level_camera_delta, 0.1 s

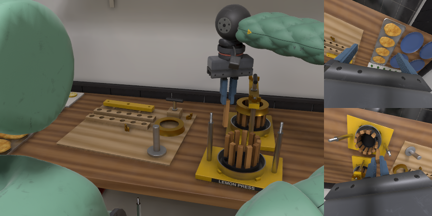R 173 355 788, 0 100 1, -99 0 -14, 11. L -492 265 935, 0 100 0, -99 0 15, 110. Camera 582, -1 43 90, 100 2 0

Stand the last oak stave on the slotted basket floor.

R505535472499499500489 L500500500500500500500
